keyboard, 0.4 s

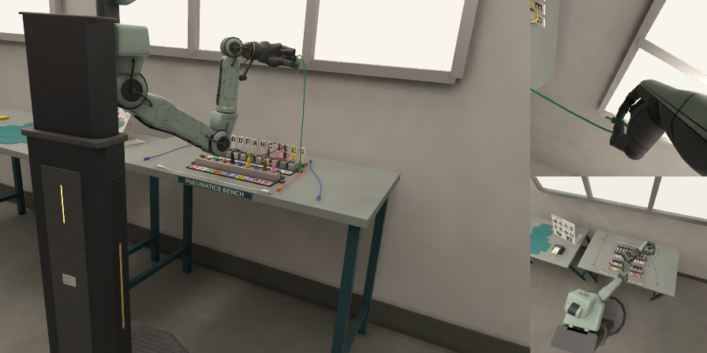R 134 82 1635, 95 17 -28, 29 -9 95, 0, tips 22 42 128, 25 67 131, 8 54 75, -13 52 67. Base. Camera 1400, 2 31 95, 100 -7 0

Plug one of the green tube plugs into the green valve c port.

B -89 0 -0.1
